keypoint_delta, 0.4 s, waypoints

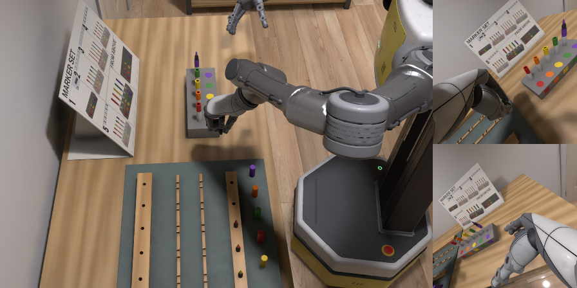R 100 1005 1288, -10 43 -90, -88 38 28, 104, tips 9 -10 133, 25 112 135, 6 113 135, -11 113 131. L 12 1005 850, 0 100 -1, 98 0 -18, 0, tips 17 -39 135, 17 -64 135, 7 -48 72, -11 -45 64. Base. Camera 1145, 0 78 62, 100 0 0

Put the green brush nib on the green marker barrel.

R500500500501501501501500501i500500500m500500500r500500500 L471470590498500499498500501t500495498i500504500m500500500r500501499 B500500500
